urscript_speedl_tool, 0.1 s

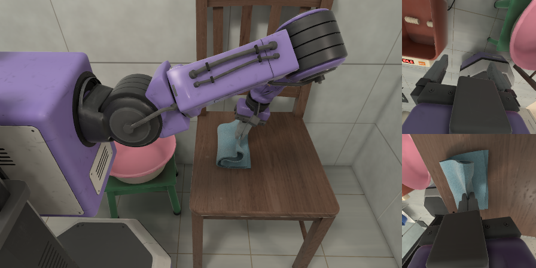R 122 630 658, -28 96 1, 96 28 -4, 5. L -570 667 688, 0 100 0, 100 0 -2, 94. Camera 1154, 0 69 72, 100 1 0

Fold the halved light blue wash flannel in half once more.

speedl(in_tool([0.000, 0.002, 0.003, 0.05, 0.01, 0.00]), a=5) # right
rq_move(255) # right
speedl(in_tool([0.000, 0.000, 0.000, 0.00, 0.00, 0.00]), a=5) # left
rq_move(0) # left
